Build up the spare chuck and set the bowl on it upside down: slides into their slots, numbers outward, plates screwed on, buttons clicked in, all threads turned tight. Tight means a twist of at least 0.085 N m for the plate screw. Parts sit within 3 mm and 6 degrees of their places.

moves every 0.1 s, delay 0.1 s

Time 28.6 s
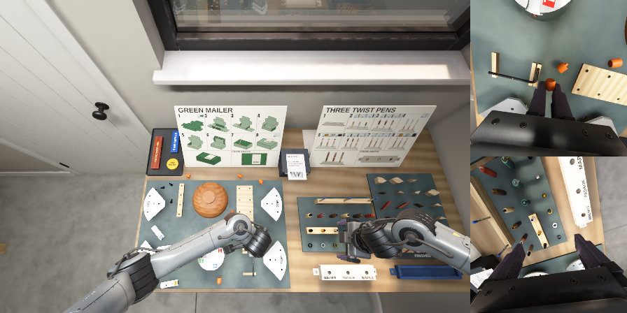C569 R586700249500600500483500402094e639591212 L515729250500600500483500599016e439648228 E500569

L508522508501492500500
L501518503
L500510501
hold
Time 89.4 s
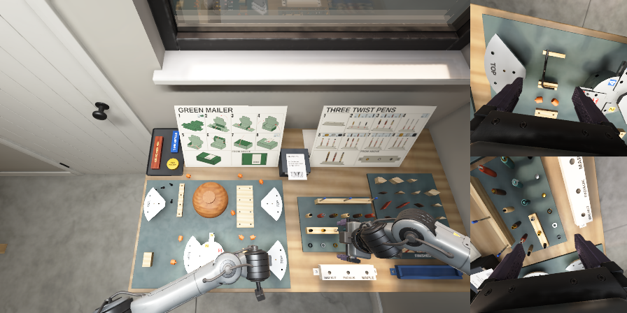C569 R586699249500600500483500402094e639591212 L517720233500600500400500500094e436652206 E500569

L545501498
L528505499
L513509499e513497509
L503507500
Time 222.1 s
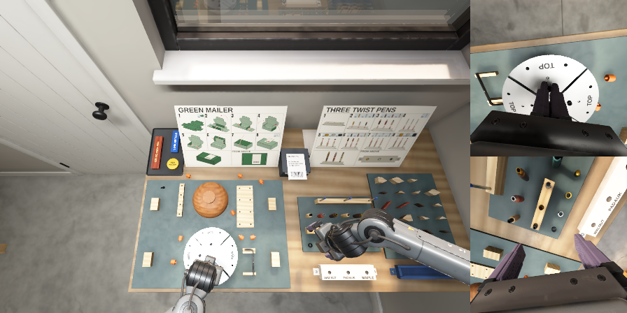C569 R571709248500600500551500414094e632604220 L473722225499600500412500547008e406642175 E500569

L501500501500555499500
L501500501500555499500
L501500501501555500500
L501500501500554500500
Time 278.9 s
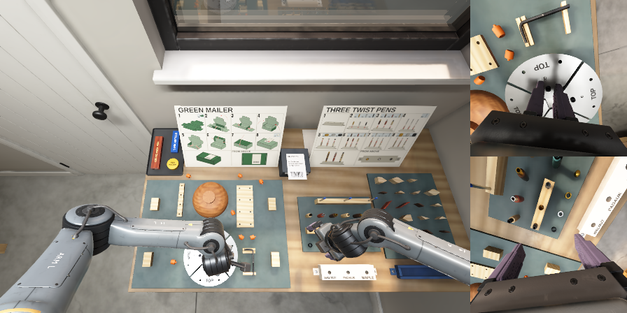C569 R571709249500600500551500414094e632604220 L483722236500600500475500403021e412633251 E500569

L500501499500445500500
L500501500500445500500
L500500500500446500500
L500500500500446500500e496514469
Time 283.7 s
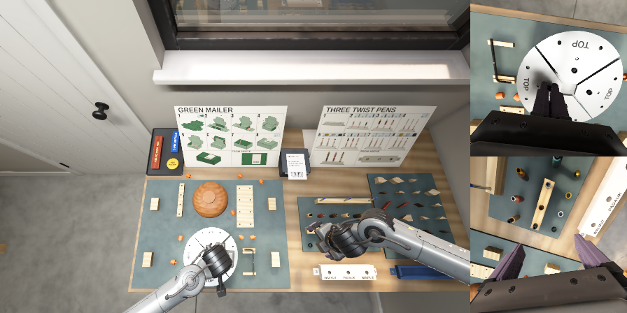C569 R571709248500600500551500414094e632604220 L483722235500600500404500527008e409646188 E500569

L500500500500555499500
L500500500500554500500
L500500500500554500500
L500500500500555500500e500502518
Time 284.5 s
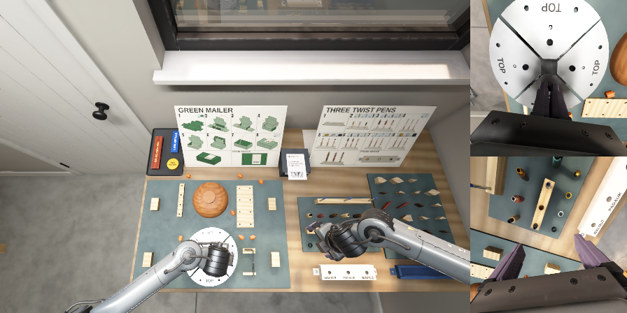C569 R571710248500600500551500414094e632605220 L483722235500600500536500593008e408648201 E500569

L500500501500554500500
L500500500500554500500
L501500500500554500500
L500500500500554500500
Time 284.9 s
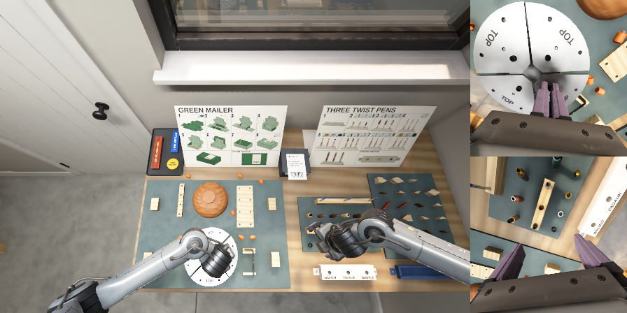C569 R571710248500600500551500414094e632604220 L483722235500600500593500536008e408647215 E500569

L500500500500555500500
L500500500500555500500e499491535
L500500500500554500500
L500500500500554500500
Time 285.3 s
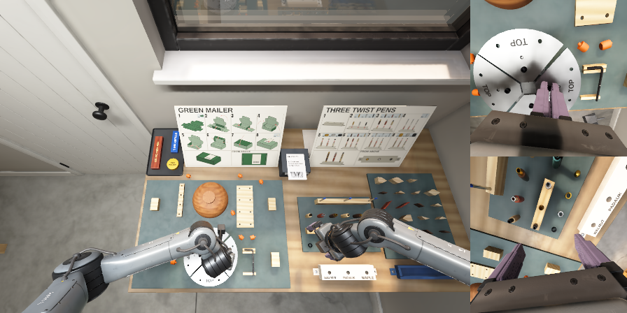C569 R571710248500600500551500414094e632605220 L483722235500600500589500455008e408643231 E500569

L500500500500554500500
L500501500500554500500
L500501500500554500500
L500501500500555500500e506488525
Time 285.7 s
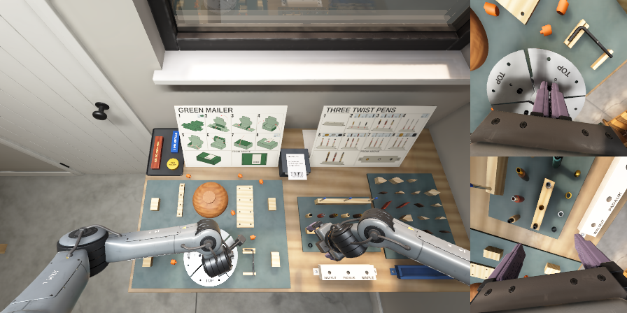C569 R571709249500600500551500414094e632604220 L483722235499600500527500404008e410637245 E500569

L500501500500555500500
L500501500500554500500
L500501500500554500500
L500501500500552500500
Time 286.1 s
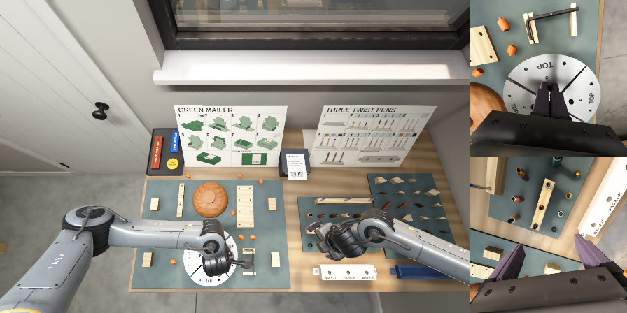C569 R571709249500600500551500414094e632604220 L483722235500600501447500415008e414631256 E500569

L500501500500547500500e511487518
L500501500500529500500
hold
hold
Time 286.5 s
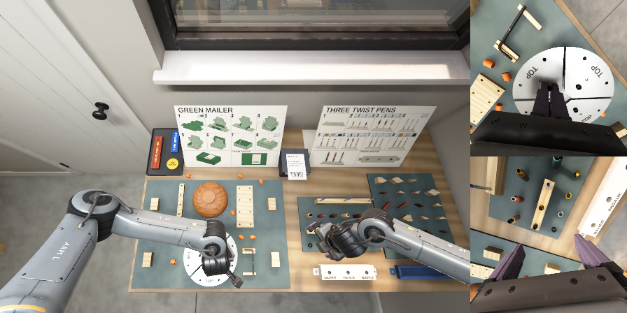C569 R571709249500600500551500414094e632604220 L483722235500600501415500447008e417627261 E500569

hold
L500501500500499500512
hold
hold
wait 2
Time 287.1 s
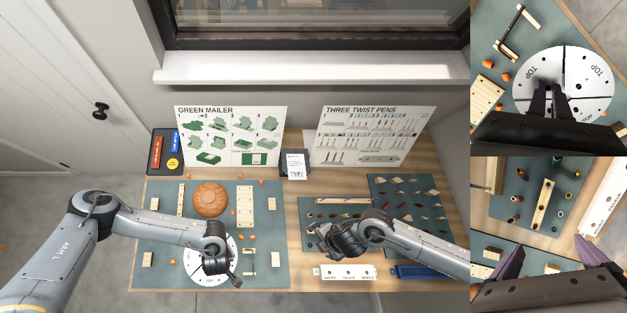C569 R571709249500600500551500414094e632604220 L483722236500600501415500447020e416627261 E500569

L501499499500500500500
L501499500500488500500
L501500500500465500500
L500501499500450500500
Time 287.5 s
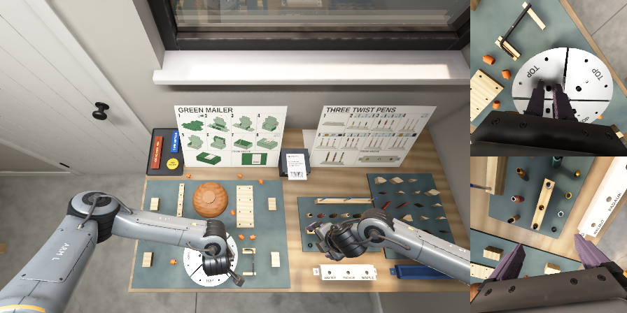C569 R571709249500600500551500414094e632604220 L483722236500600500430500428020e415629258 E500569

L500500499500446500500
L500500500500445500500e489516473
L500500501500445500500
L500500500500445500500
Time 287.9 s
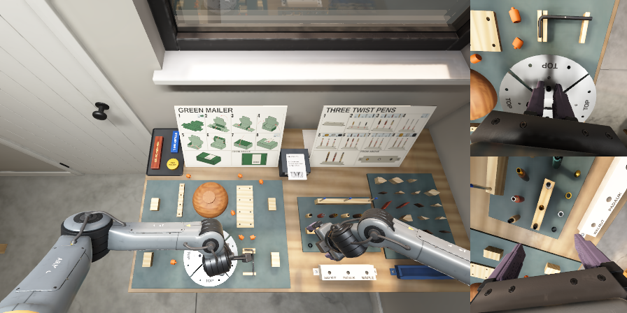C569 R571709248500600500551500414094e632604220 L483722235500600500506500400020e410636247 E500569

L500500500500445500500
L500500500500446500500
L500500500500445500500e496514469
L501500500500445501500
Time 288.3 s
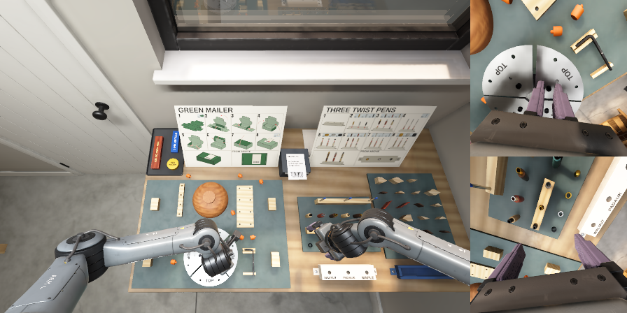C569 R571710249500600500551500414094e632605220 L483722236500600499578499438020e408641235 E500569

L500500499500446501500
L501500500501446500500e499509465
L500500500501445500500
L500500499500445500500
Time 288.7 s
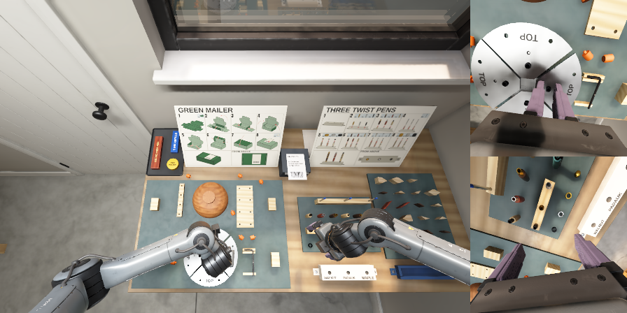C569 R571709248500600500551500414094e632604220 L483722235500600499599500516020e408646219 E500569

L501500501500446500500
L500500501500446500500
L500500500501446500500
L500500500501446501500
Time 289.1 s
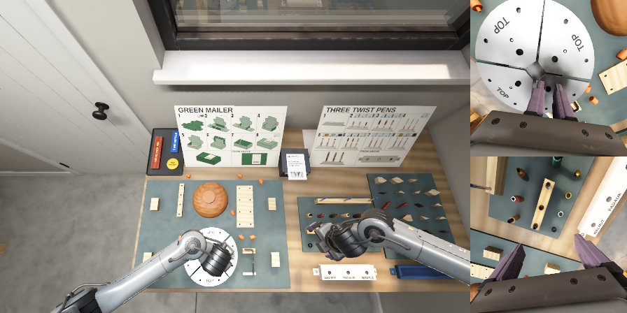C569 R571709248500600500551500414094e632604220 L483722235501600500554500584020e409648204 E500569

L500499500500446500500
L501499500500446500500
L500500500501446500500
L501500501501446500500
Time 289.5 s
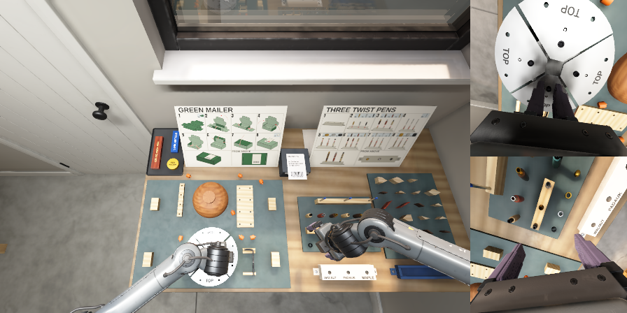C569 R571709248500600500551500414094e632604220 L483722235500600500474500597020e408647194 E500569

L500500501500446500500
L501500500500446500500
L500500500501446500500
L500499501501446500500
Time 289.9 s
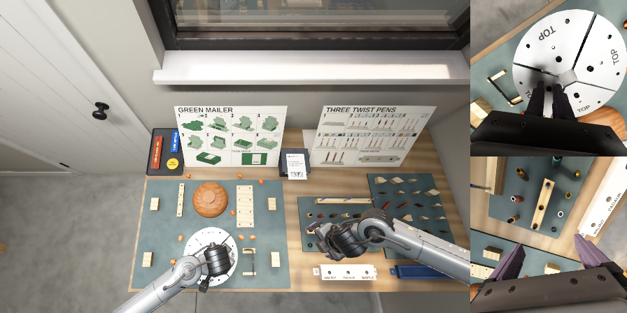C569 R571709249500600500551500414094e632604220 L483722235500600500411500546020e409647189 E500569

L500500500500445500500
L500500499500445500500
L500500500500446500500
L499500501500446500500
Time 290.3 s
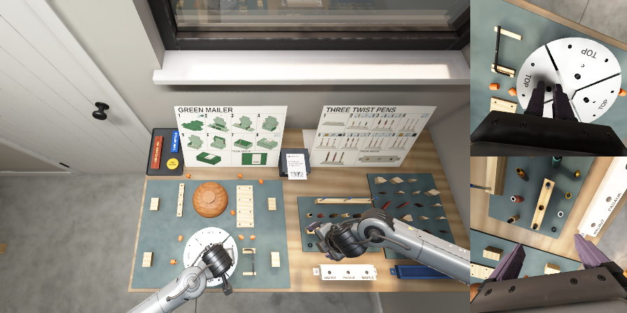C569 R571709248500600500551500414094e632604220 L483722235500600500406500465020e411647185 E500569

L500500500500446500500
L500500500501447501500
L500500501501449501500
L500500501500462500500
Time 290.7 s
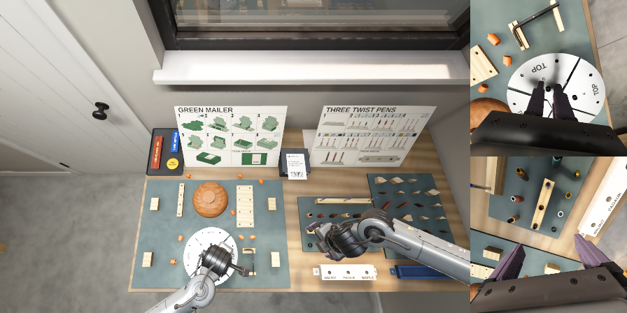C569 R571709249500600500551500414094e632604220 L483722236500600500461500408020e415647184 E500569

L500500499500482500500
L499500500
hold
L500500500500501500480
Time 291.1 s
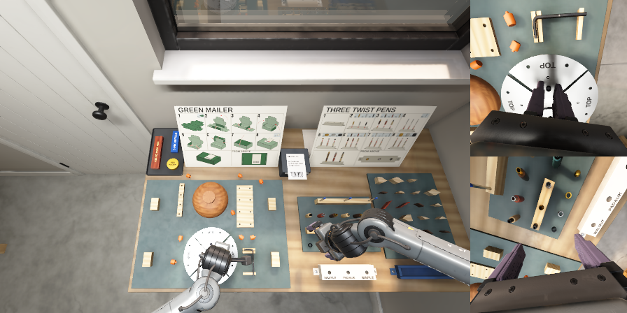C569 R571709249500600500551500414094e632604220 L483722235500600500476500403020e417648183 E500569

L500500500
L500500500500500500500
hold
hold
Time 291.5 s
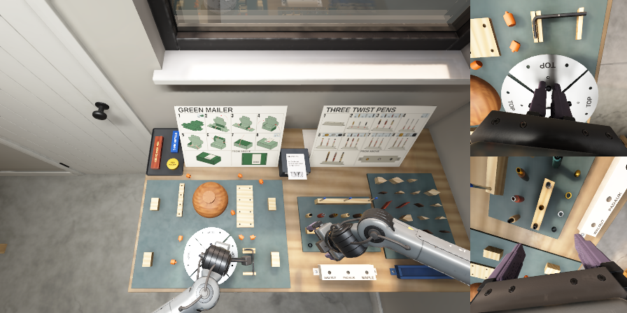C569 R571709249500600500551500414094e632604220 L483722235500600500476500403009e417648183 E500569

hold
L500500500500513500500
L500500500500535500500
L500500501500549500500
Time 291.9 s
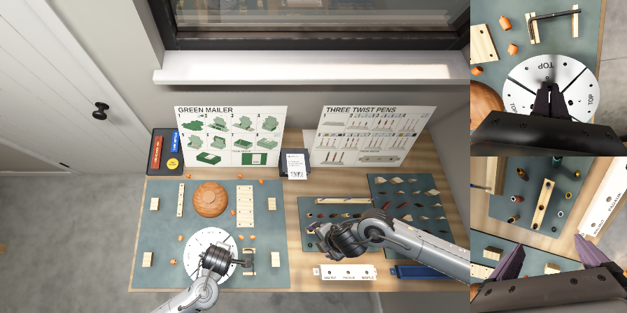C569 R571709249500600500551500414094e632604220 L483722235500600500453500412008e415647184 E500569

L500500501500554500500
L500500500500555500500
L500500500500555500500
L500500500500555500500
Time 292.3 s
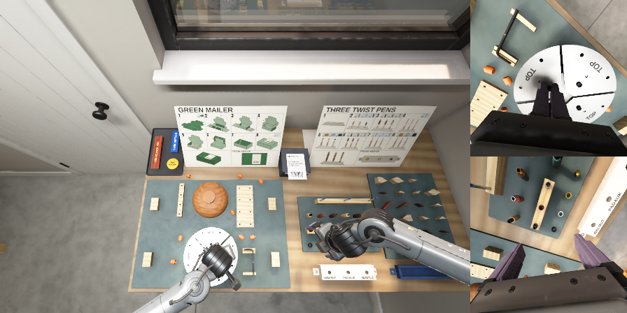C569 R571709249500600500551500414094e632604220 L483722235500600501403500476008e410647187 E500569

L500500500500554500500
L500500500500554500500
L500500500500554500500
L500500500499554500500
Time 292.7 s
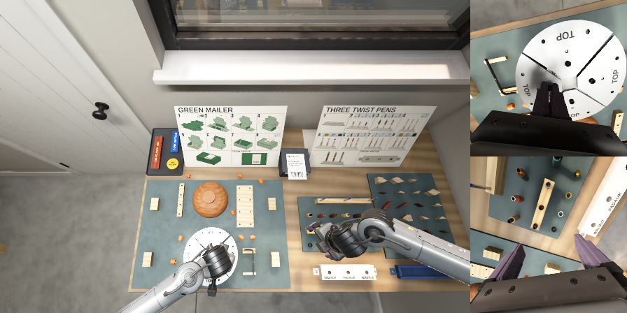C569 R571709248500600500551500414094e632604220 L483722235500600501417500555008e408646189 E500569

L500500500500554500500e501502512
L500500500500555500500
L499500500500555500500
L500500500500554500500
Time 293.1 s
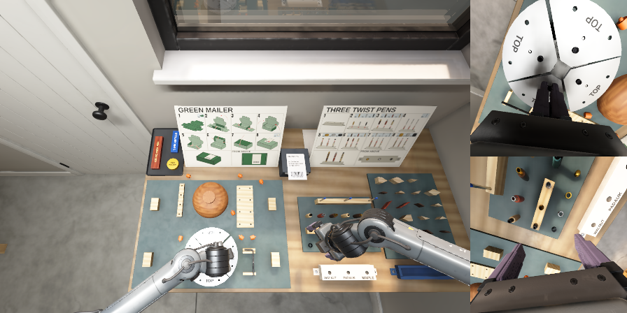C569 R571709248500600500551500414094e632604220 L483722235501600500485500599008e408647195 E500569

L500500501500554500500
L500500500500555500500
L500500500500555500500e500500532
L500500501500554500500
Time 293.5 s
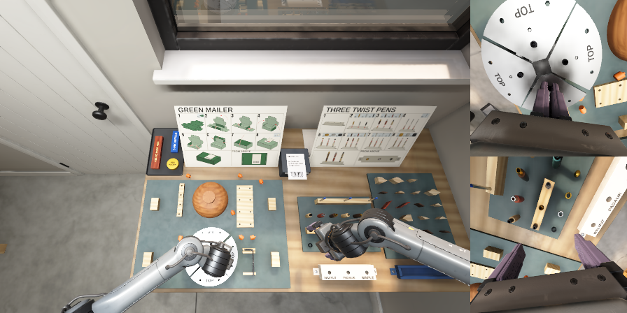C569 R571709249500600500551500414094e632604220 L483722235500600500563500577008e408648206 E500569

L500500501500554500500
L500500500500554500500
L500500500500554500500
L500500500500554500500
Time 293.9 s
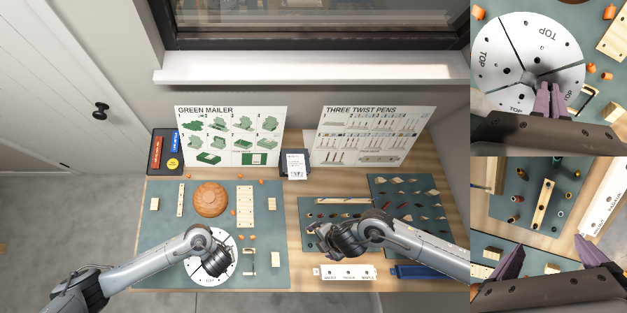C569 R571709249500600500551500414094e632604220 L483722235500600499600500505008e408645222 E500569

L500500500500554500500
L500500500500555500500
L500500500500555500500
L500500500500554499500
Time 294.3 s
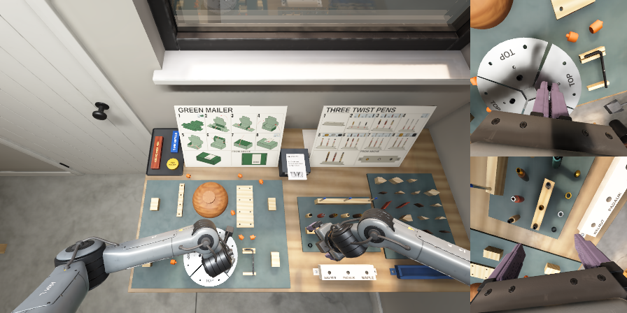C569 R571709248500600500551500414094e632604220 L483722235499600500571500430008e409640238 E500569

L500500500500554499500e504488526
L500501500500554500500
L500501500500555500500
L500501500500555500500
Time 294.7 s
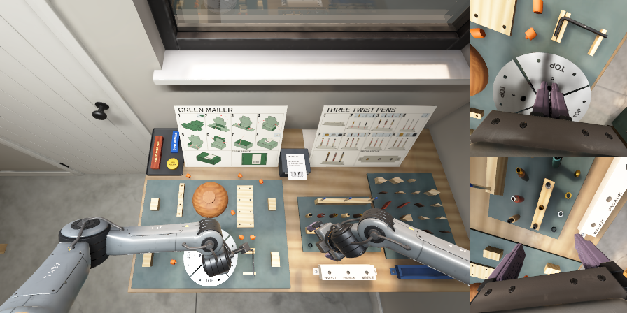C569 R571709249500600500551500414094e632604220 L483722235500600500496500400008e411634250 E500569

L500501500500554500500
L500501500500553500500
L500501500500551500500
L500501500500538500500e508490513
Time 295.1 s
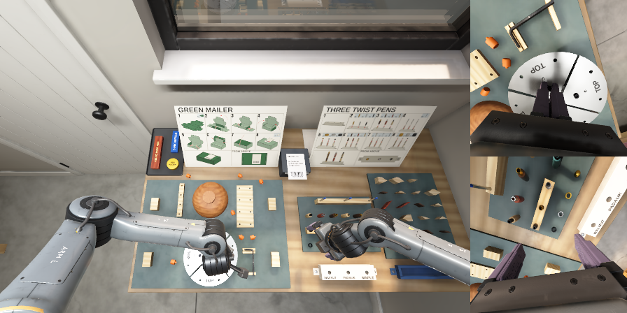C569 R571709249500600500551500414094e632604220 L483722235500600500425500434008e416627260 E500569

L500501500500518500500
hold
hold
L500501500500499500512
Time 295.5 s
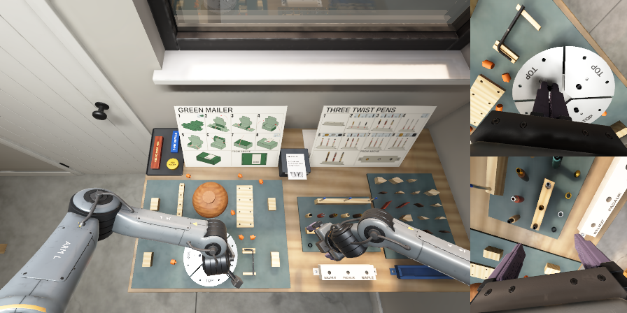C569 R571709248500600500551500414094e632604220 L483722235500600500415500448008e417626262 E500569

hold
hold
hold
L501500499
hold
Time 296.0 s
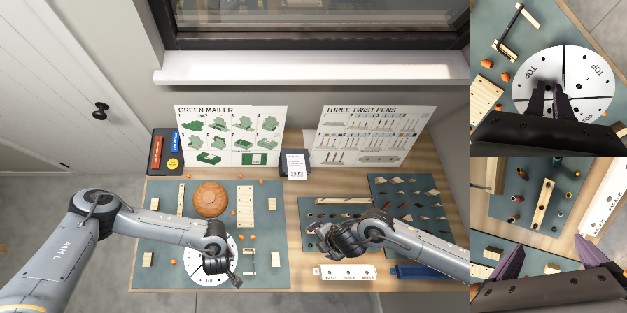C569 R571709248500600500551500414094e632604220 L483723236499600500415500447020e417627262 E500569

L501499499500496500500
L501500500500477500500
L501500500500456500500
L500500499500447500500
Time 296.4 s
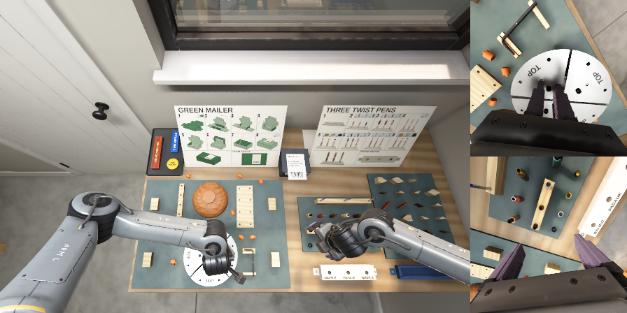C569 R571709248500600500551500414094e632604220 L483723235499600500438500422020e415629258 E500569

L500500500500445500500
L500500500501445500500e488516473
L500500500501445500500
L500500499500445500500
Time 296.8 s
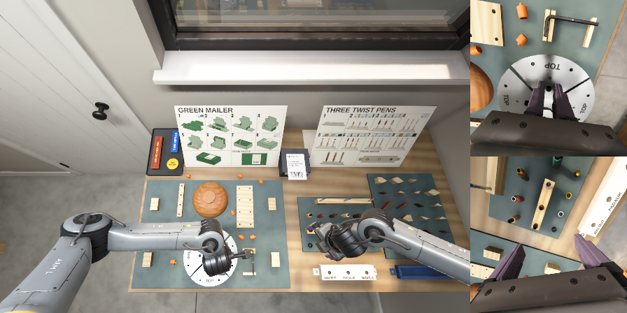C569 R571709248500600500551500414094e632604220 L483722235500600500516500401020e410636246 E500569

L500500501500445500500
L500500500500446500500
L500500500500446500500
L501500500500445500500e498513466
